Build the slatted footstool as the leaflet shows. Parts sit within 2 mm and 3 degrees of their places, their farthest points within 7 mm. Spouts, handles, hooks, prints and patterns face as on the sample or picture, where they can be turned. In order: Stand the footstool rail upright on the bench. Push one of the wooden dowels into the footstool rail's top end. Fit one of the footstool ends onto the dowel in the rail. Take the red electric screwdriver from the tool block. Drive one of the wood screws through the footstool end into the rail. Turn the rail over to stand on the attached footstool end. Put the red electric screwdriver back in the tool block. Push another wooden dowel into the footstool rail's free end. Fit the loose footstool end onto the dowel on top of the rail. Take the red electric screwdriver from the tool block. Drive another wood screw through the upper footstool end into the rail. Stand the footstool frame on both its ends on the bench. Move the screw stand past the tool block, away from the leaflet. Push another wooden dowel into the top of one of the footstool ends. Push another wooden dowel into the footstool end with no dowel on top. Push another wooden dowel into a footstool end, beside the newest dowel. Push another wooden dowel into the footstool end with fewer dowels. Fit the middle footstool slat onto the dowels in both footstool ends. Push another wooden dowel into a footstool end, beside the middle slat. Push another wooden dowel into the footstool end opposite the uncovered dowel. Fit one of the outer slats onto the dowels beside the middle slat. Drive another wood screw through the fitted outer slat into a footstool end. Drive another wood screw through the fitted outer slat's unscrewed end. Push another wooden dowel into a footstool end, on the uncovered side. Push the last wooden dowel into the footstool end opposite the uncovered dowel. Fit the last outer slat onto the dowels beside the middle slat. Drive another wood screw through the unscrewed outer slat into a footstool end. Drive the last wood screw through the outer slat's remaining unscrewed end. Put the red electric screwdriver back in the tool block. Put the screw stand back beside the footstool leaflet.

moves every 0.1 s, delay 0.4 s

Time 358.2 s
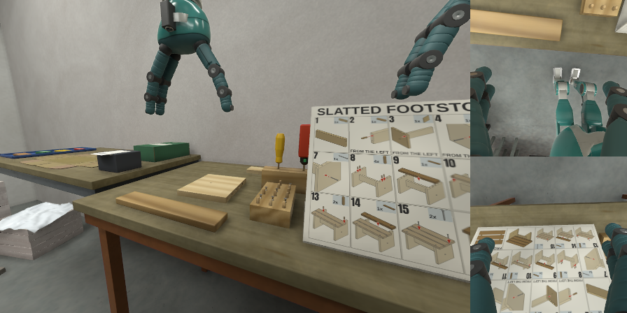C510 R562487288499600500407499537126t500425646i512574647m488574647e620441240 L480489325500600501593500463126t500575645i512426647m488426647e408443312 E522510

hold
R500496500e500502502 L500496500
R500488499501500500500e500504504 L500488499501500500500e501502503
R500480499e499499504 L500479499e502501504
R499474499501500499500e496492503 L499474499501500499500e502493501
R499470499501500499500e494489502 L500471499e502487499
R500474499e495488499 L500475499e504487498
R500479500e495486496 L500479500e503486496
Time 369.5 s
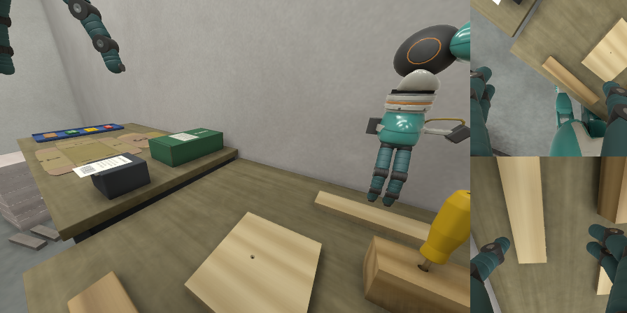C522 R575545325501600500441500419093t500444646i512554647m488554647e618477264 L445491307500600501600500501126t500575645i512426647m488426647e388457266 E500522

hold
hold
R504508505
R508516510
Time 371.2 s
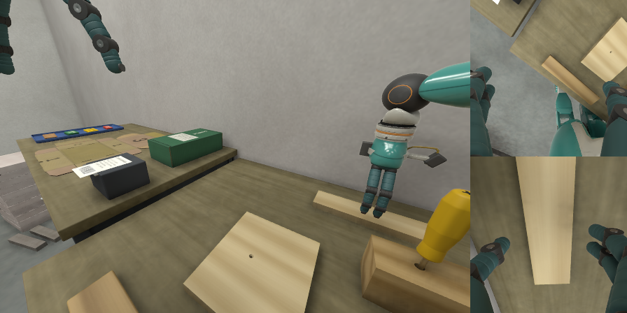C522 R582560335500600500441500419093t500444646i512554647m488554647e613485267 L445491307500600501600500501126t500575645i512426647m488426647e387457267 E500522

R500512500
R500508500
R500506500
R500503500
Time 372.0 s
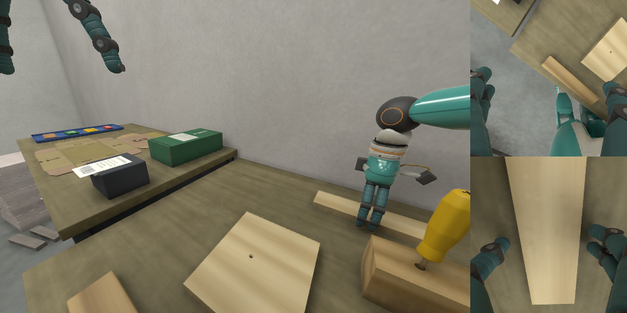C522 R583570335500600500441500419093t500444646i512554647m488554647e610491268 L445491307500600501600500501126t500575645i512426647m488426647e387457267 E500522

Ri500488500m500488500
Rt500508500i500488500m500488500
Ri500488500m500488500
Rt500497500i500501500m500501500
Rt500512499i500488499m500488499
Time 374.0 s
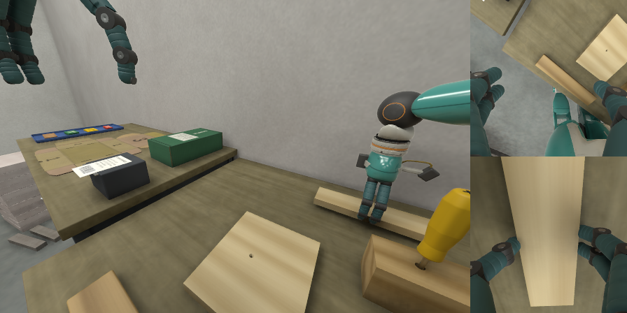C522 R583566334500600500441500419062t500459645i512539646m488539646e611489267 L454495306500600500600500499107t500563646i512439647m488439647e392454270 E500522

R500457484 L547520492500503500500t500492500i500511500m500511500
R501458484 L547520492500503500500t500491500i500512500m500512500
R501457484 L547519492500503500500t500491500i500512500m500512500
R501457484 L547519492501503499500t500491500i500512500m500512500
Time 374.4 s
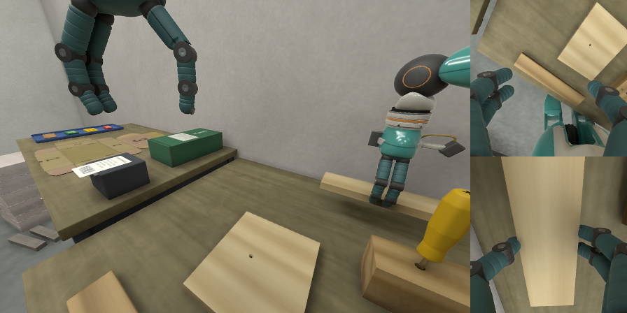C522 R583551330500600500441500419062t500459645i512539646m488539646e617480264 L474503302500600500600500494087t500555646i512451647m488451647e405456279 E500522

R500457484 L546520492501503499500t500492500i500512500m500512500
R500457484 L546520492500503500500t500489500i500513500m500513500
R500458484 L547520493500503500500t500488500i500511500m500511500
R501458484e504479491 L547519493500503499500t500488500i500506500m500506500
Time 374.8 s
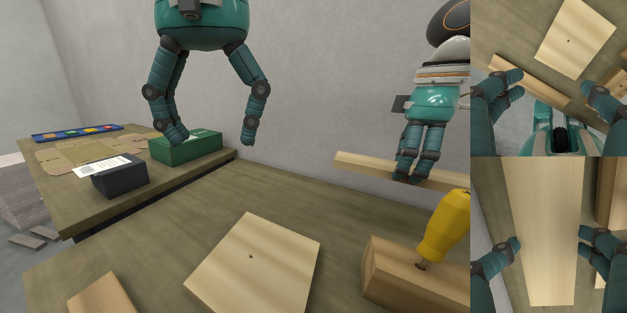C522 R583532323500600500441500419062t500459645i512539646m488539646e623471259 L495512299499600500599501489064t500546646i512465647m488465647e423461286 E500522

R501458484e503479491 L547519492500504499500t500487499i500504499m500504499
R500457484e502481492 L545518492t500496499
R500457484e502483492 L538516493501503500500t500487495i500511496m500511496
R501458484e501483493 L528513495t500496500i500501500m500501500
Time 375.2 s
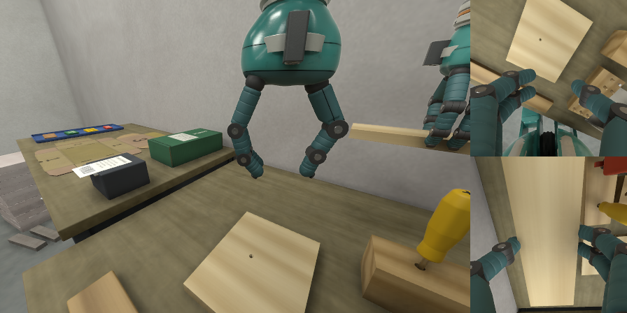C522 R583513316500600500441500419062t500459645i512539646m488539646e626463254 L515520296499600500599501484038t500534646i512479647m488479647e442465289 E500522

R501458485e500483494 L515506498
R500457485e499479492 L504502500500500499500t500500502
R500456484e497475492 Lt500490496i500507497m500507497
R500457484e497476491 Lt500498500i500499500m500499500
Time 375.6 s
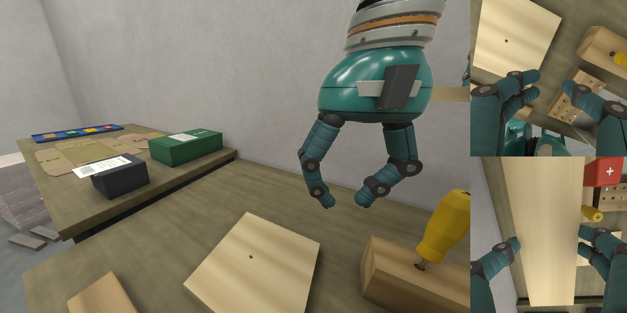C522 R583495309500600500441500419062t500459645i512539646m488539646e627454250 L534528293499600500598501479022t500523645i512484646m488484646e461470286 E500522

R501460484e496477492 Li500498501m500498501
R501459485e496476490
R500465487e496480492
R500474490e497483493
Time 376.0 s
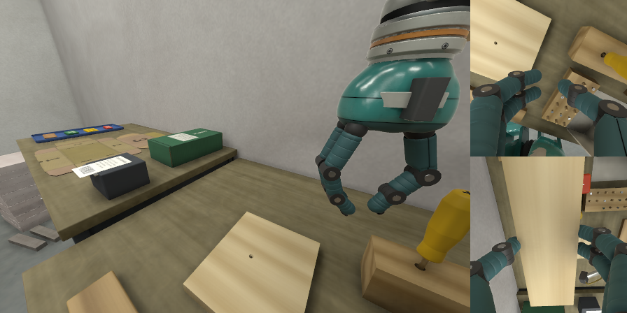C522 R584476302500600501441500419062t500459645i512539646m488539646e627445246 L538530292500600500598500479016t500518645i512485646m488485646e465470285 E500522

R500487495e499489495
R500495499e499496498
Re500499501
hold
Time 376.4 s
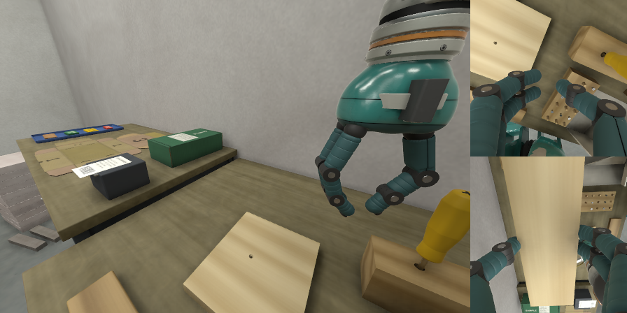C522 R584459296500600500441500419062t500459645i512539646m488539646e625436243 L538530292500600500598500479017t500518645i512483647m488483647e464470286 E500522

hold
B499500499
B495504493
B488510480
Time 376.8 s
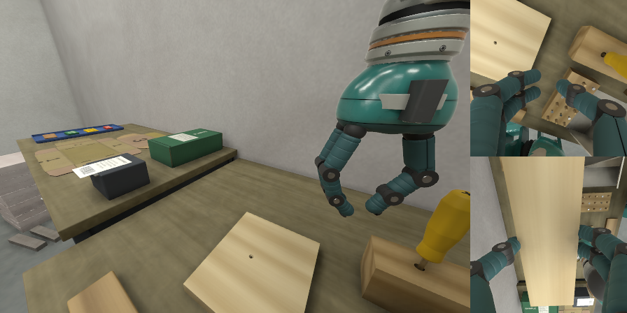C522 R584456294500600500441500419062t500459645i512539646m488539646e625433242 L538530292500600500598500479017t500518645i512483647m488483647e464471286 E500522

B480518466
B473525454
B467531445
B463534438
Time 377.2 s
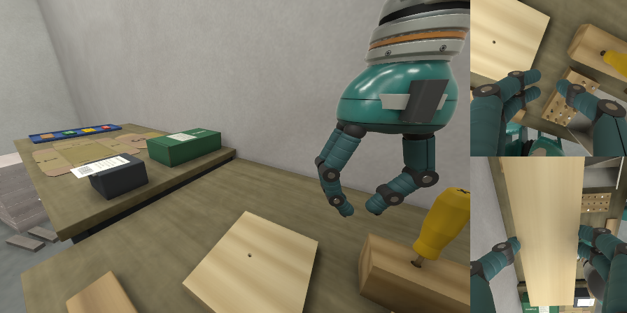C522 R584457295500600500441500419062t500459645i512539646m488539646e624433242 L538530292500600500598500479017t500518645i512483647m488483647e464470285 E500522

L499500499 B462535436
B463535436
B465533440
B469529447
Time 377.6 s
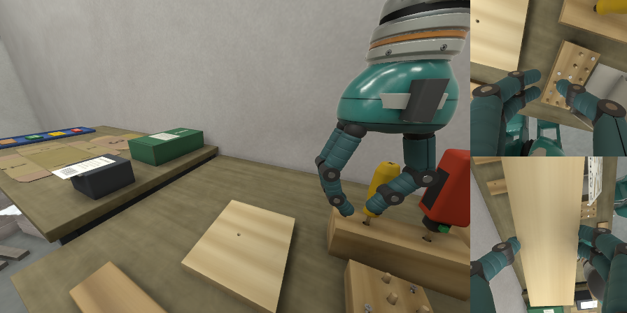C522 R584456294500600500441500419062t500459645i512539646m488539646e625433246 L538530292500600500598500479017t500518645i512483647m488483647e464470287 E500522

B476523458
B483516470
B491508484
hold
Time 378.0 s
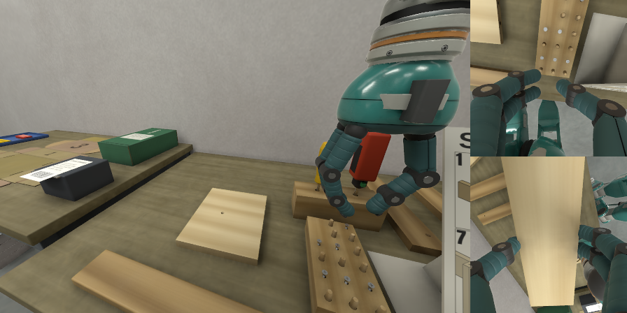C522 R584456294500600500441500419062t500459645i512539646m488539646e625433246 L538530292500600500598500479017t500518645i512483647m488483647e465471287 E500522

hold
hold
hold
hold
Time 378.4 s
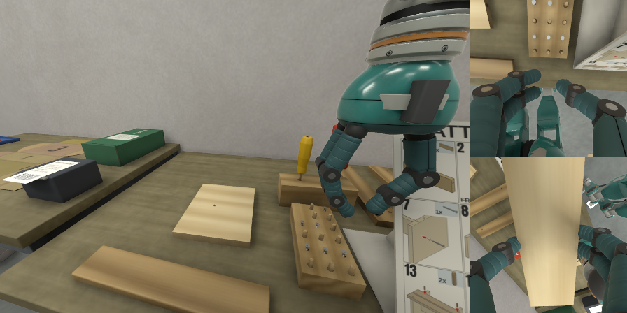C522 R584456294500600500441500419062t500459645i512539646m488539646e625433242 L538530292500600500598500479017t500518645i512483647m488483647e465471286 E500522

hold
hold
hold
L500511500
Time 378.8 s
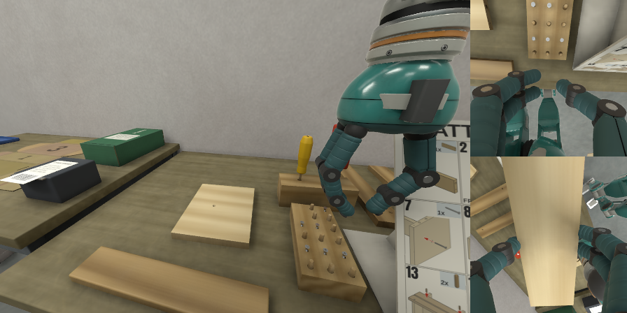C522 R584456294500600500441500419062t500459645i512539646m488539646e625433241 L538530292500600500598500479017t500518645i512483647m488483647e465470285 E500522

L499524499
L499537499
L499543499
L499539499
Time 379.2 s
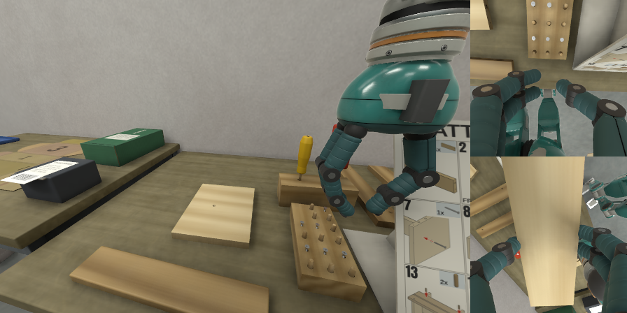C522 R584456294500600500441500419062t500459645i512539646m488539646e625433241 L538531292500600500598500479017t500518645i512483647m488483647e464470285 E500522

L499530499
L499515500
L500504500
hold
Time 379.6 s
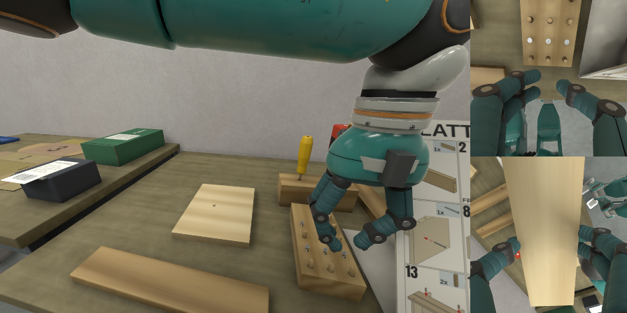C522 R584456295500600500441500419062t500459645i512539646m488539646e625433241 L538547292500600500598500479017t500518645i512483647m488483647e465478285 E500522

L500500500
L500501500
L500505502
L500510504
L500514504500499500500
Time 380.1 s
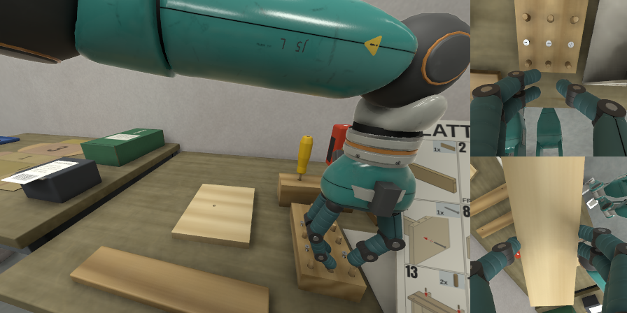C522 R584456294500600500441500419062t500459645i512539646m488539646e625433241 L538553292500600500598500479017t500518645i512483647m488483647e465483284 E500522

L500515502
L500513501
L500510500
L500508500
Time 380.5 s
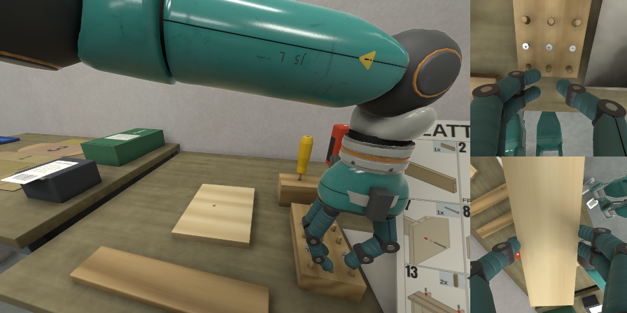C522 R584456294500600500441500419062t500459645i512539646m488539646e625433241 L538556293500600500598500479017t500518645i512483647m488483647e465484284 E500522

L500506500
hold
hold
hold
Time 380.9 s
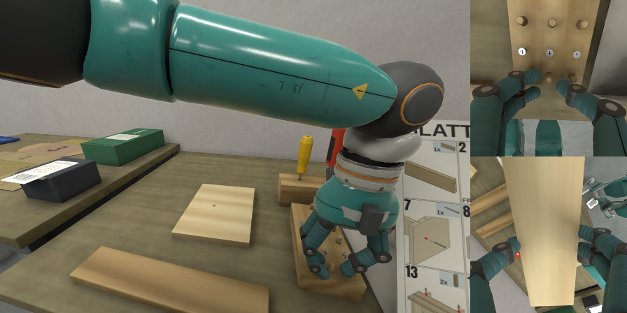C522 R584456294500600500441500419062t500459645i512539646m488539646e625433241 L538561293500600500598500480017t500518645i512483647m488483647e466487283 E500522

hold
hold
hold
hold
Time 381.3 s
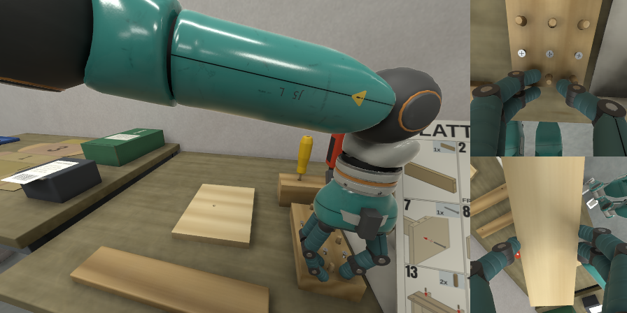C522 R584456294500600500441500419062t500459645i512539646m488539646e625433241 L538562293500600500598500480017t500518645i512483647m488483647e466488282 E500522

Li500499500
hold
Lm500499500
hold
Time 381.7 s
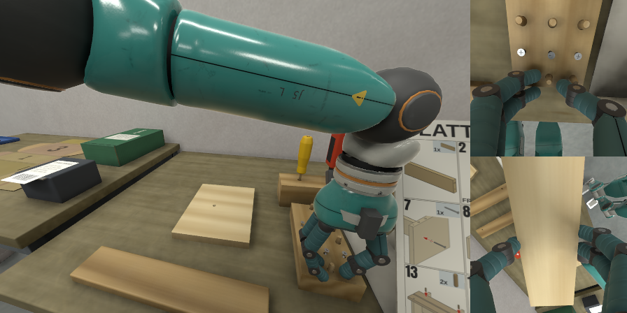C522 R584456294500600500441500419062t500459645i512539646m488539646e625433242 L538562293500600500598500480017t500518645i512483647m488483647e466488282 E500522

hold
Lt500496500i500504500m500504500
L500501499500500499500
Lt500496500i500504500m500505500
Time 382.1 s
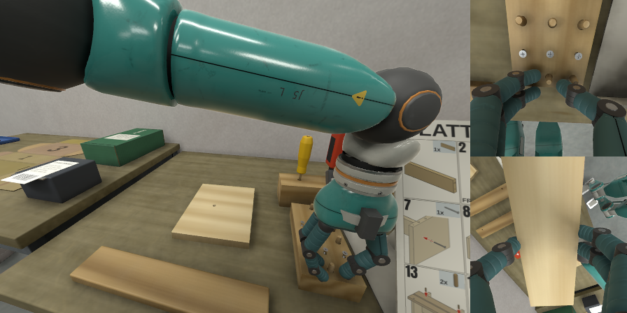C522 R584456294500600500441500419062t500459645i512539646m488539646e625433241 L538562293500600500598500480018t500518645i512483646m488483647e466488282 E500522

Lt500496500i500504500m500505500
Lt500496500i500504500m500505500
Lt500496500i500504500m500505500
Lt500496500i500504500m500505500
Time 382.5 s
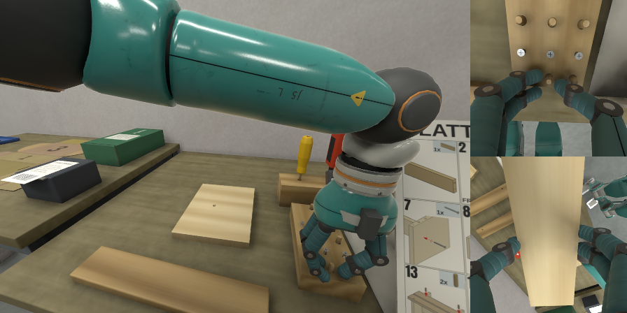C522 R584456294500600500441500419062t500459645i512539646m488539646e625433241 L538562293500600500598500480012t500515645i512486646m488485646e466488283 E500522

Lt500496500i500504500m500505500
Lt500498500i500500501m500505500
Lt500497499i500503499m500502499
Lt500492496i500507497m500504497
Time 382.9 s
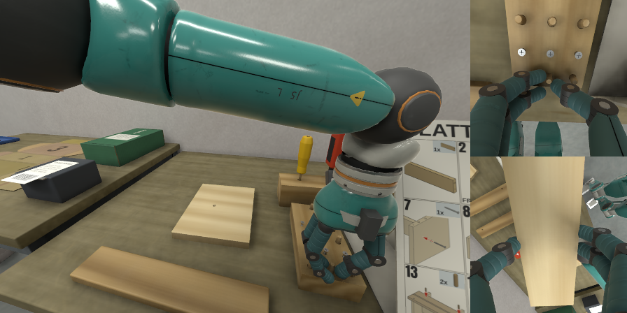C522 R584456294500600500441500419062t500459645i512539646m488539646e625433241 L538562293500600500598500480003t500510645i512489646m488490646e466488283 E500522

Lt500488494i500510496m500506496
R500499500 Li500510496
Li500511496m500505498
hold
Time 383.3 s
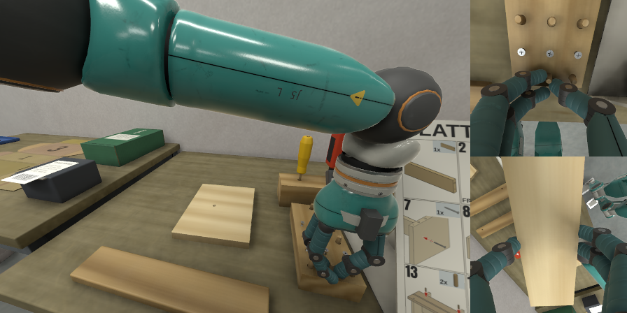C522 R584456294500600500441500419062t500459645i512539646m488539646e625433241 L538562293501600500598499480000t500509645i512490647m488495646e466488283 E500522

hold
hold
hold
hold
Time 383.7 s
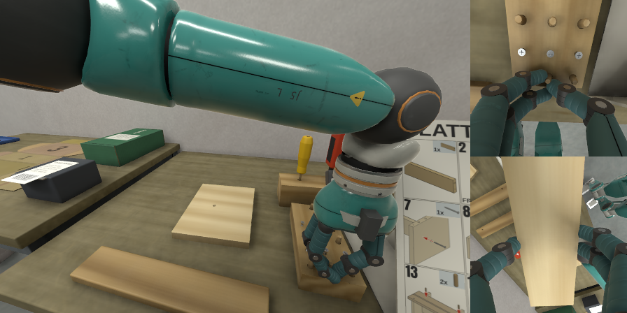C522 R584456294500600500441500419062t500459645i512539646m488539646e625433241 L538562293500600500598500480000t500506644i512490646m488498644e466488283 E500522

hold
hold
hold
hold
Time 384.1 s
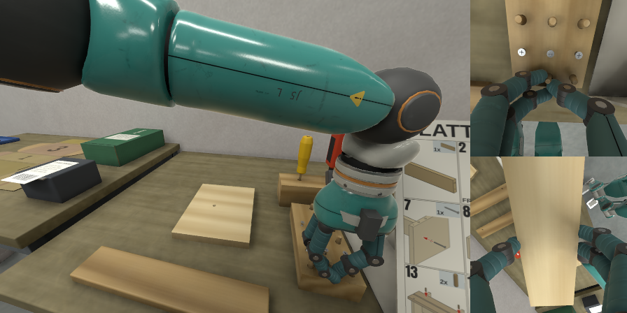C522 R584456294500600500441500419062t500459645i512539646m488539646e625433241 L538562293500600500598500480000t500506644i512491646m488498644e466488283 E500522

hold
hold
hold
Lt500491496i500512495
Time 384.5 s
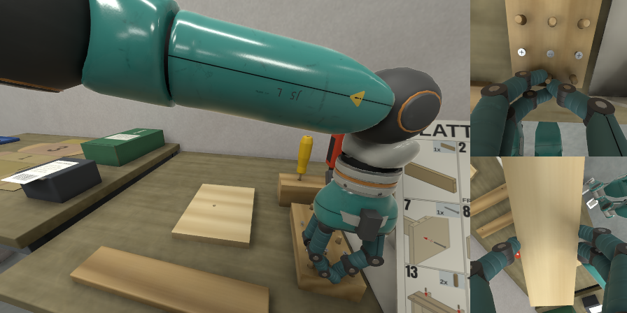C522 R584456294500600500441500419062t500459645i512539646m488539646e625433242 L538562293500600500598500480000t500506644i512491646m488498644e466488283 E500522

hold
hold
hold
hold
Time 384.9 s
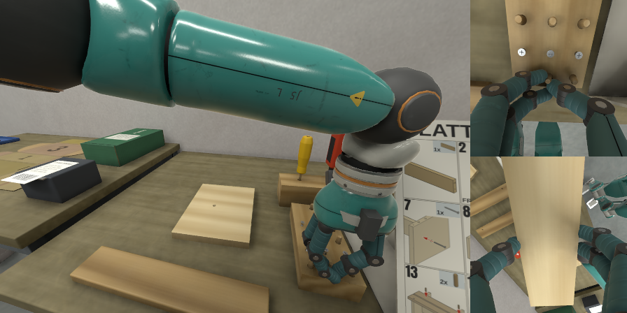C522 R584456294500600500441500419062t500459645i512539646m488539646e625433242 L538562293500600500598500480000t500506644i512491646m488498644e466488283 E500522

hold
R496501502500504502500 L501497500
R491503503500508505500 L501492500
R485506505500512507500 L500484501t500493497i500511496m500503499
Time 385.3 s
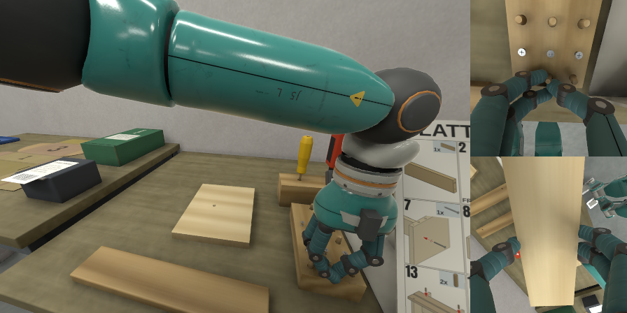C522 R584456294500600500441500419062t500459645i512539646m488539646e625433242 L538562293500600500598500480000t500506644i512491646m488498644e466488283 E500522

R482507506500514508500 L498477501t500497499i500508497m500500501
R481508506499515509500 L494469503t500498500i500507498m500499501
R481508506500516509500 L489462506500501501500t500498499
R481508506500516509500 L483458511
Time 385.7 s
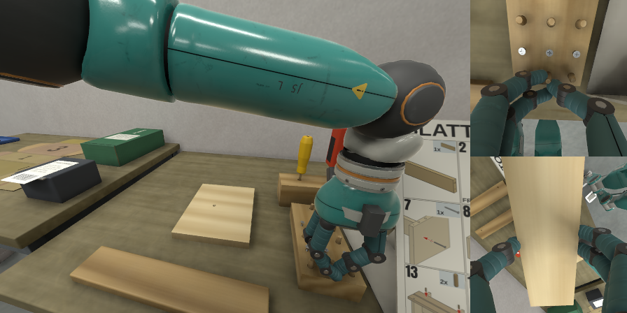C522 R581457295495600500435497424062t500459645i512539646m488539646e625433242 L538560293501600500598499480000t500507644i512491646m488498644e466487283 E500522

R481508507500516510500 L479455514500501501500t500496498i500506497
R481508507500516510500 L477456514500502501500
R481507506499516509500 L477456514
R481507506499515509500 L477456515500501500500
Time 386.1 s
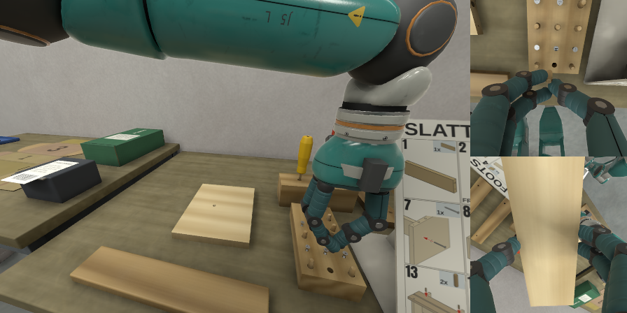C522 R573461298483598502420487441062t500459645i512539646m488539646e625434243 L535545295500600500598500479000t500508645i512491647m488497645e462479285 E500522

R480508506498515510500 L476455515501501501500
R481508506497515510500e502501498 L476456515501502501500
R481508506497515510500 L477456515500502501500
R481508507497515510500 L476456515
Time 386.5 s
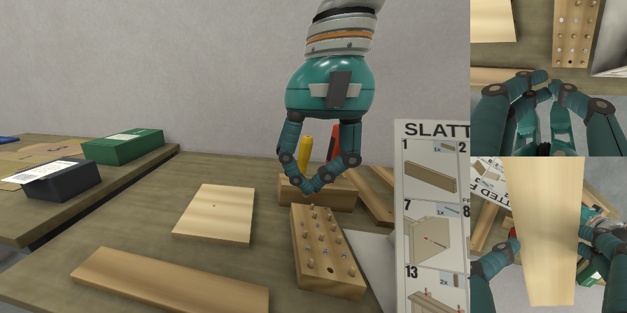C522 R564464301470595507411475462062t500459645i512539646m488539646e626436242 L525526301500600501597501477000t500508645i512491646m488497645e453468288 E500522

R481508507496514511500 L476454515500501501500
R481508506495514511500 L476456515e488472494
R481508506494514511500 L477456515501502501500e489468492
R481508506494513511500 L477456515e491466490
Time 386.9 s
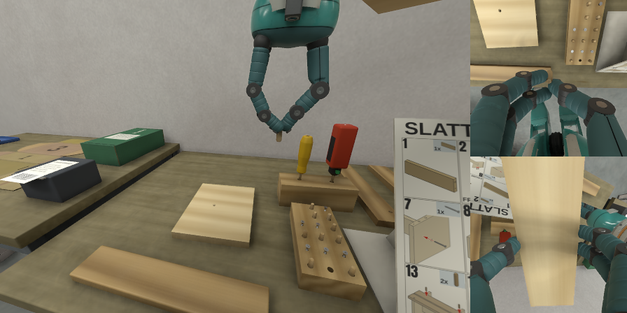C522 R555468304458590511410460484062t500459645i512539646m488539646e626437242 L514506308499600502597502475000t500508645i512491646m488497645e445457288 E500522

R481509506494513511500 L476457515500501501500e493466488
R480508507495513511500 L476455516500501501500e495464486
R481508506494513511500 L477456515501501501500e498466485
R481509506493513512500 L477457515501501501500e501469485
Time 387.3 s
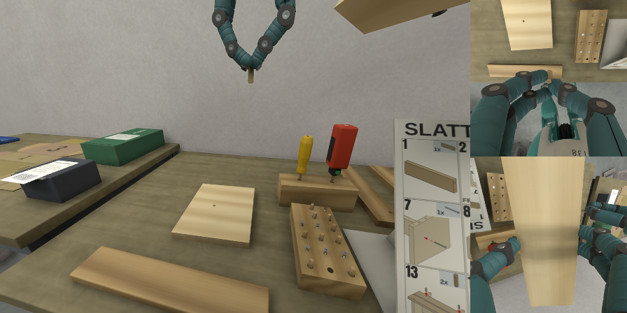C522 R547471307447583514416445506062t500459645i512539646m488539646e626439243 L504486314498600503596503472000t500508645i512491646m488497645e439445286 E500522

R481506507493512512500 L477454515501502501500e505469483
R481509506492511512500 L476457515e510474485
R480508506492511512500 L477456515501501501500e514479487
R480509507491511512500 L481462512501501501500e517484490
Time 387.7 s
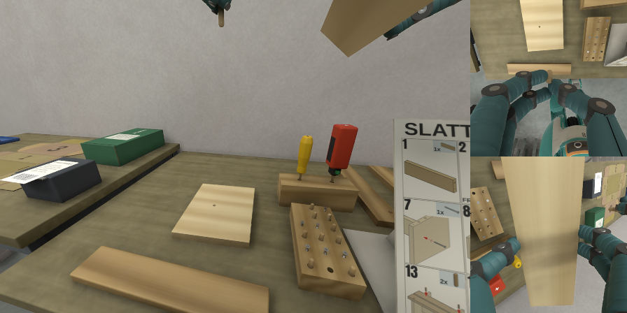C522 R538475310437575518430434528062t500459645i512539646m488539646e626441245 L494467321497600503596504471000t500508645i512491646m488497645e436431280 E500522

R481510507491510512500 L486474509e516490492
R481508506491509512500 L493485505501501501500e510493494
R481508506490509512500 L498495501
R481509506490509513500
